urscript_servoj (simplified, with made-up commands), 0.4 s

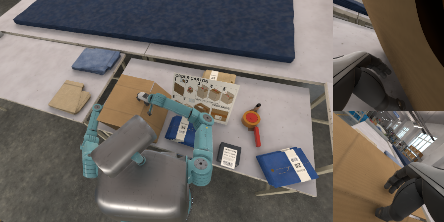R joints 78 11 -65 96 47 -58 22, 551 116 933, 20 27 -94, 54 77 34, 43, tips 12 16 124, 21 74 125, 4 74 125. L joints 46 38 -21 54 110 -69 -14, 584 276 784, -21 -86 -47, -97 22 4, 64, tips 15 -7 125, 21 -86 126, 5 -87 125. Torso joints 209. Base. Camera -28 -185 1850, 48 13 -87, 7 -99 -11
right: servoj([1.3594, 0.1991, -1.1281, 1.6817, 0.8145, -1.0074, 0.3870])
right: rq_move(140)
right: set_thumb([0.012, 0.016, 0.124])
right: set_index([0.021, 0.074, 0.125])
right: set_middle([0.004, 0.074, 0.125])
left: servoj([0.8071, 0.6634, -0.3718, 0.9488, 1.9282, -1.2097, -0.2439])
left: rq_move(85)
left: set_thumb([0.015, -0.007, 0.125])
left: set_index([0.021, -0.086, 0.126])
left: set_middle([0.005, -0.087, 0.125])
set_torso([0.209])
set_base([0.000, 0.000, 0.0000])

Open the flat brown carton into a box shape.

right: servoj([1.3499, 0.1993, -1.1303, 1.6803, 0.8058, -0.9950, 0.3888])
right: rq_move(186)
right: set_thumb([0.021, 0.028, 0.124])
left: servoj([0.8009, 0.6777, -0.3878, 0.9944, 1.8986, -1.1759, -0.2031])
left: rq_move(84)
left: set_middle([0.005, -0.086, 0.126])
set_base([0.000, 0.000, -0.0001])
